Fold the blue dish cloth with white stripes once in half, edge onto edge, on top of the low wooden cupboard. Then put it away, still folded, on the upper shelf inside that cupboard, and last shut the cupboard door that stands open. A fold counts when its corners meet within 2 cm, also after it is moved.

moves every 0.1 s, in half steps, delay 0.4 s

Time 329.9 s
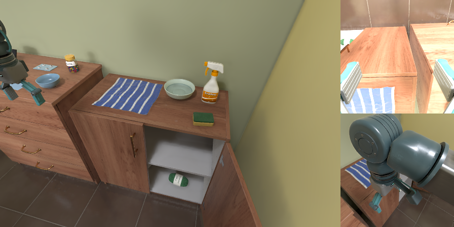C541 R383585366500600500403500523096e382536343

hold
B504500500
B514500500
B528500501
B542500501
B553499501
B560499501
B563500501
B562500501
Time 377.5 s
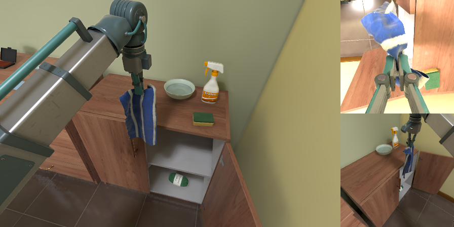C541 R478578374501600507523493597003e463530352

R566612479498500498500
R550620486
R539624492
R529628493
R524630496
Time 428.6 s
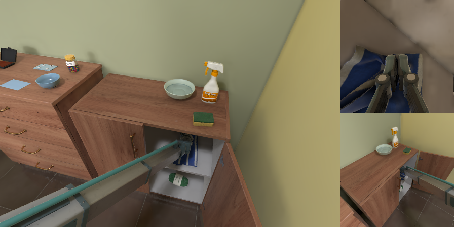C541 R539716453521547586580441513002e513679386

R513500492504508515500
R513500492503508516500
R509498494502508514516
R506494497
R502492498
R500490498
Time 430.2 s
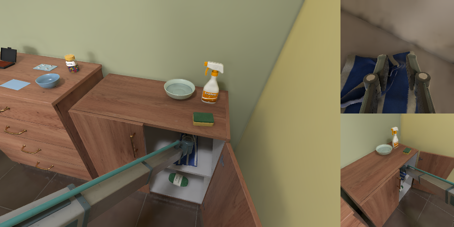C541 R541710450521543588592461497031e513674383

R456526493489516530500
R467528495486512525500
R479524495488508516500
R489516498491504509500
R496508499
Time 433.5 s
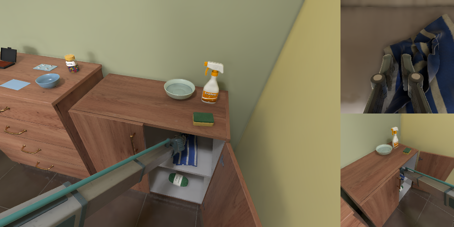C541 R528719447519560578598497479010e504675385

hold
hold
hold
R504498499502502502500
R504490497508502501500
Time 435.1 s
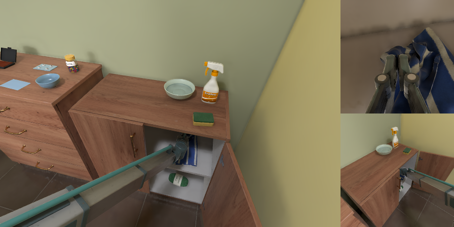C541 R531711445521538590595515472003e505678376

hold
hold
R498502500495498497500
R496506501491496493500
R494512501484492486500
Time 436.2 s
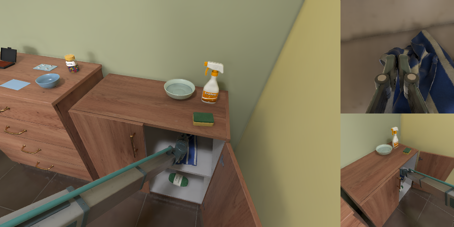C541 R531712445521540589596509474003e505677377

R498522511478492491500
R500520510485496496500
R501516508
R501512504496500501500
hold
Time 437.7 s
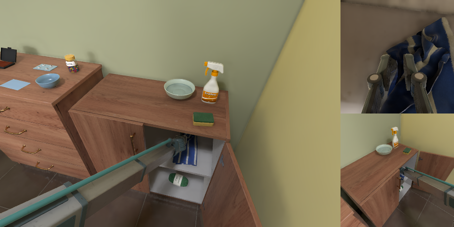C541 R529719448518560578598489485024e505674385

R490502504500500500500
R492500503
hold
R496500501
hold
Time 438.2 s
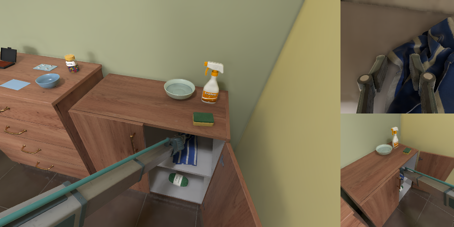C541 R526719448519560577598489485035e502674386

hold
R502500498501504506490
R505498493504508512478
R509498491504508510500
R511498490501506506468
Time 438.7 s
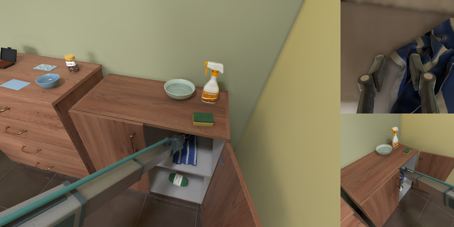C541 R525719448519560578598489485035e501674386

R513500492500502502500
R515502496
R514502496
R512502498
hold
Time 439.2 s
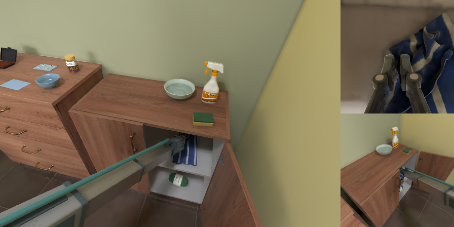C541 R527719447519560578598494481002e503674385

hold
hold
hold
R502498500503504504500
R502496498506508509500
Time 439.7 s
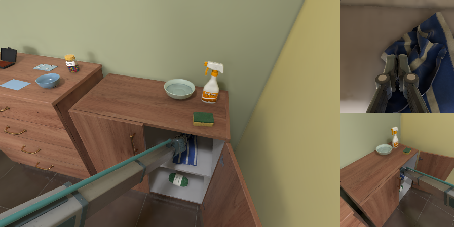C541 R529719446518560578598495481002e505674384

R504490497511514520500
R506484497519522529500
R508478497524528537500
R507476495527532542500
R509482494526532547500
R509490494524532551500
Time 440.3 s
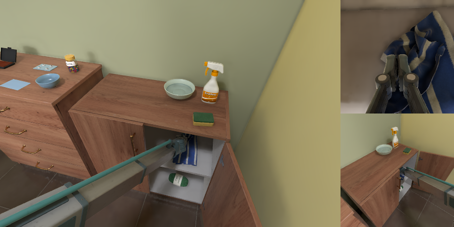C541 R530718446518558579597503475002e505674383

R510498496522530551500
R509502494521530553500
R509504494521528553500
R511504494521528553500
R511504494519528554500
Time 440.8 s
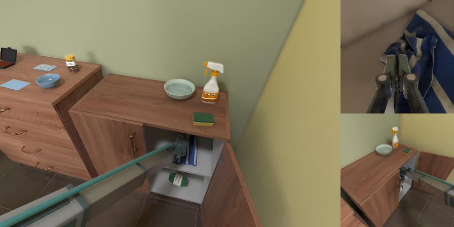C541 R532714445520549585579544457002e506676379

R509504494519528554500
R509504494518528550500
R507504495517524544500
R508502497512518535500
R504500497508512523500
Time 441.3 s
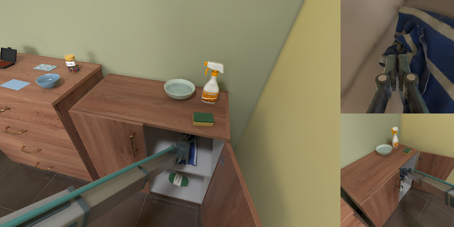C541 R534715444520544588547574452002e508678377

R502500500504508514500
hold
hold
hold
R502500500503502504500
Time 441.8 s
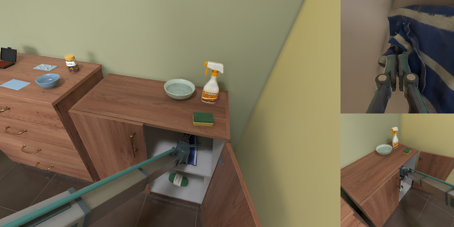C541 R535715443521541589517588456002e509681375

R504502497504504510500
R507506495507508517500
R511508494508510523500
R511506494507510521500
R509504494505508517513
hold
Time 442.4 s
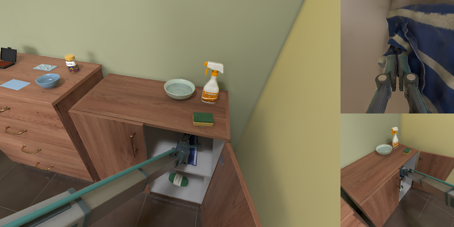C541 R536716443521540589512589457002e509681375

R502498498503502504512
R500496498
R499494496500500500500
R498492488
R495486479
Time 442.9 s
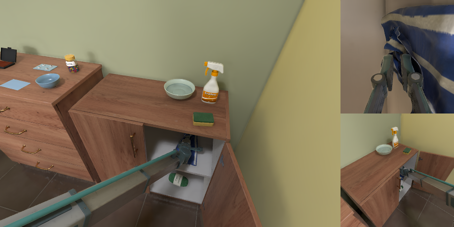C541 R537716442521539589498592460016e511682374

R491482471499498496500
R489478469498494488500
R490478477494488475500
R490480489491484459503
R490480500488478447500
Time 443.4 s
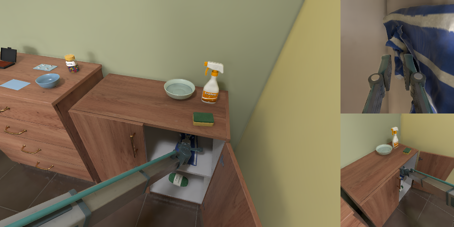C541 R537714438521539589498592460016e510680371

R490480504486474439505
R490478504486472435500
R490480502485472433500
R486484502485470431500
R485488504485470431506
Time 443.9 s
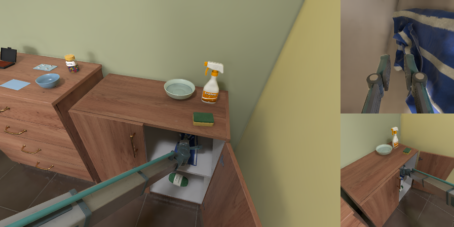C541 R534710436522539590531584456021e507676368

R481496507483470434500
R479502509483472434504
R477506510481472434500
R475506510481470434503
R473506508481470434500
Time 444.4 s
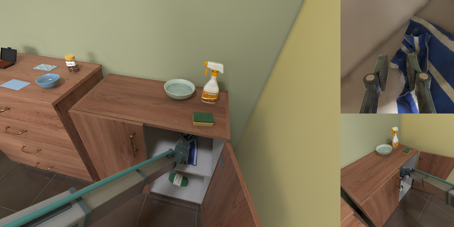C541 R531706437521538590576551461027e505674369

R473506508483470434503
R475508508483470434500
R477506510484472436500
R479506509483474442500
R481504509486478450503
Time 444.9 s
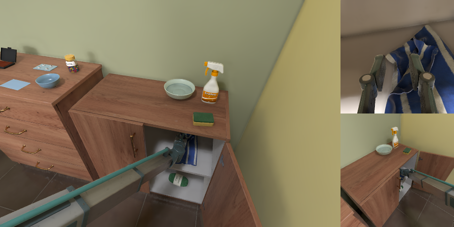C541 R526707439521539590597502477037e500674371

R487504506490484461500
R490502504494488475500
R496500501496494486500
hold
R500500500
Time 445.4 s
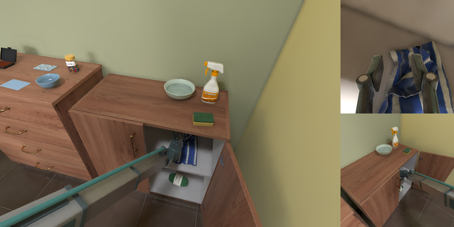C541 R522709440521541589592462495040e497674372

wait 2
R502502502499502504500
R507504505497504509495
R512510512493508517500
R519516519490512524492
R522520523486514529500
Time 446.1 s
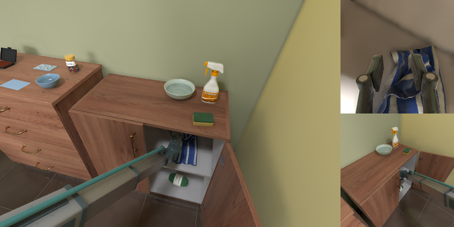C541 R521709441521541589589454500040e495674373

R524520523486514529500
R519514517488512524500
R514508512491508518500
R507504505
R502502502499502504497
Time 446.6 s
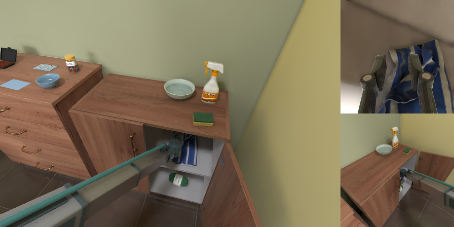C541 R524711443521548585594466496032e498673377

R500502500500500500497
hold
hold
hold
hold
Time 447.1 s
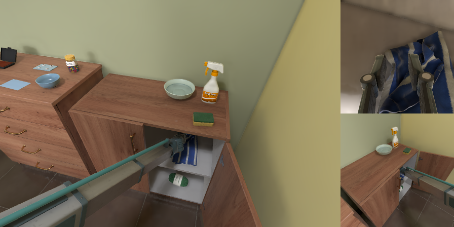C541 R527713446519556581597477493032e502671382

R498508500498498498500
R498516502495496495500
R499522504493494493500
R501522504493494493485
R500516502495496495500
R500512502497498496471
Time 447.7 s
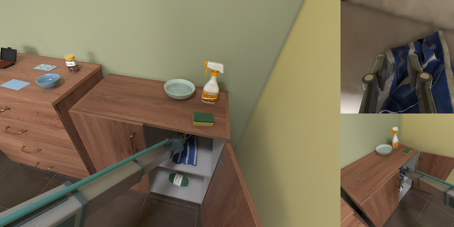C541 R526715446519557580597476494029e502672383

R500508502
R500506502
hold
hold
hold
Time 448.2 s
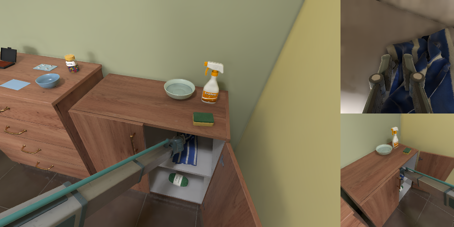C541 R526718447519559579596472498008e502674384

R500500502500500502500
R502498500501502506500
R502496500504508512500
R504490497509514521500
R505486495515522530500
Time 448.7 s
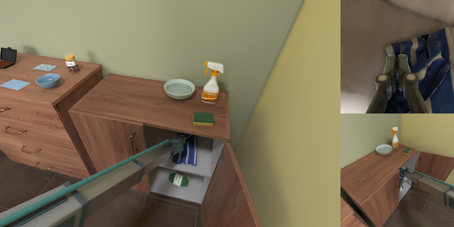C541 R526718447519559579596472498002e502674384

R509480493520528539500
R511478490524534547500
R513476490524536551500
R515478490525536553500
R517482489525534553500
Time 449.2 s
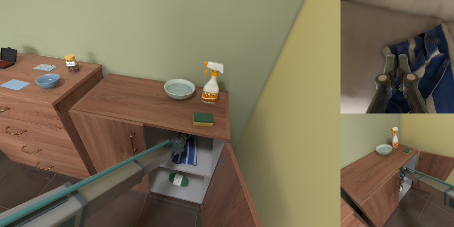C541 R527716446518556581598490485002e503674382

R518488487523532555500
R520492485523530555500
R522494482523530557500
R522494482523530557500
R522494482521530557500
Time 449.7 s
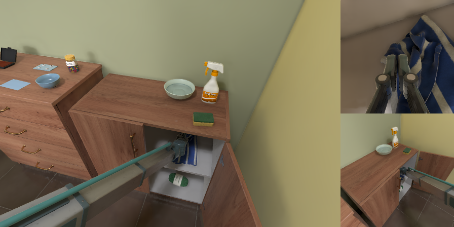C541 R531712444520548585587532462002e505674378

R522496484521530557500
R522500482519530558500
R523508482519530558500
R523512480517528558500
R523516482518528560500
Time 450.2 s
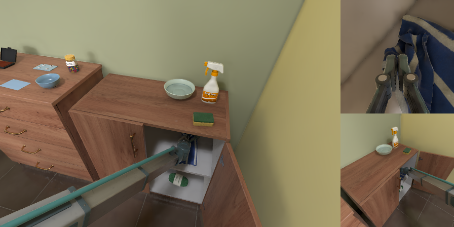C541 R535710440520542588553571454002e509675373

R523516482517526558500
R523516482517524554500
R522514484516522548500
R515510490512516537500
R509506494508510525500
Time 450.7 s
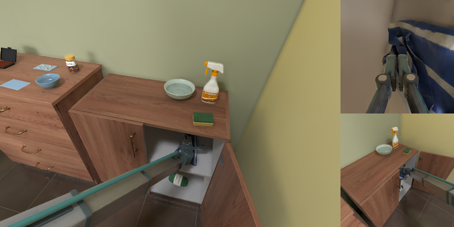C541 R540713436521539590507591459002e513679369

hold
hold
R500500498
hold
hold
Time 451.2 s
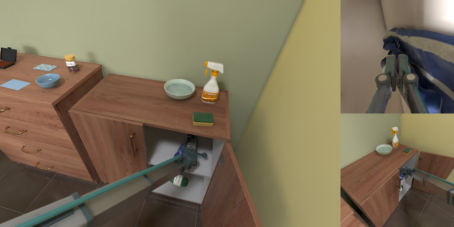C541 R544715434521537590479592467001e516682367

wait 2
R504504497
R508508497
R509510494
R509508494500502500512
R507502495
R505494495500500500512
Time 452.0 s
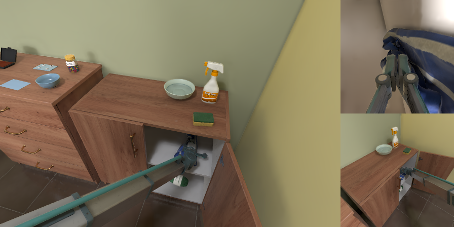C541 R544715434521537590478592467001e516682366

R507492495
R509492491
R512492486
R515490481
R521486476497498496500
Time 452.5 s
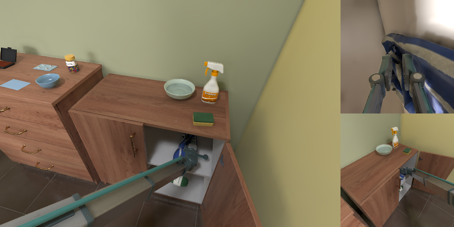C541 R546716432522537590478592468015e518683365

R520482475496496488500
R513480482494490475500
R503478491491484459503
R494478501488478447500
R488476504484474438505
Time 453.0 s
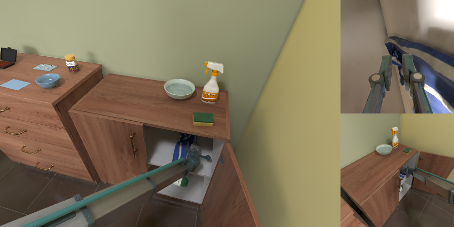C541 R549714429521537590480592467015e521680362

R487474506483472434500
R487476506483472434504
R485480508483472434500
R483486511481472434504
R482492513481470434500
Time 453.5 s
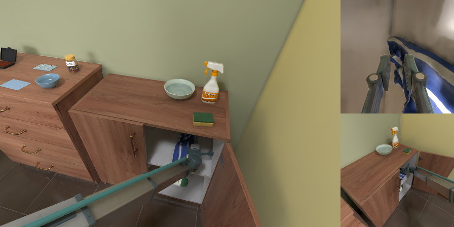C541 R549709427522538590517589459020e520676361

R482496513480470436505
R482498515480470436500
R480498515479470434506
R480498515479468434500
R482498513480470436504
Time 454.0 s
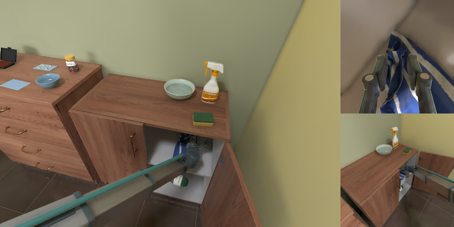C541 R546705429521539590562566457028e518672362

R484500513483472442500
R485500510484476452500
R489500508488482463500
R493500505492488475500
R496500503
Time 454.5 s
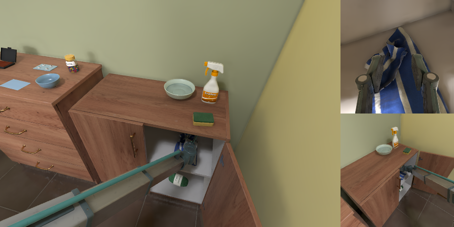C541 R541705433521543588594516470043e514670366

hold
hold
R496500501499498494500
R492500503500494486495
R483502509497488470500
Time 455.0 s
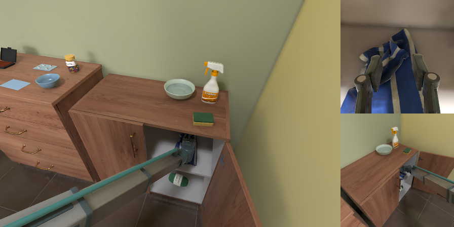C541 R539705434521544587598492481043e512669368

R476502514495482456489
R468502517493476442500
R465502520494472434494
R463504520493470428500
R463504520492470426496
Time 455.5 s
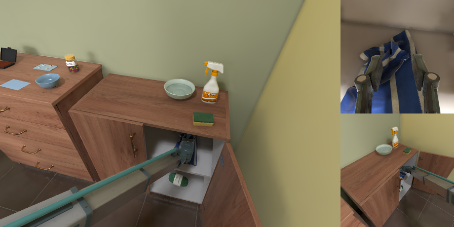C541 R538705435522542588597481485036e509670368

R465508520492470424500
R468510517492472424500
R474514516492474424500
R478516514494476422496
R478518514494478422500
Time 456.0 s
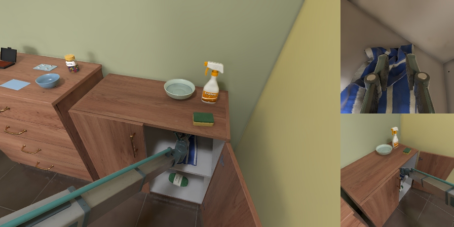C541 R530706439523536591576436506023e502674371

R478518514494478424500
R480516513493480428500
R484514513494482436500
R487512508494486452500
R493508505497492468497
